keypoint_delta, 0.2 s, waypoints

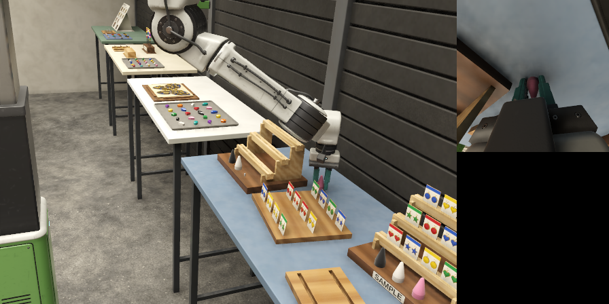R 348 656 1334, 1 100 0, 99 -1 -17, 26. Base. Camera 671, 2 38 92, 100 -5 0

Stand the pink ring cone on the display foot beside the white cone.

R499499500526501496476501504 B500500500
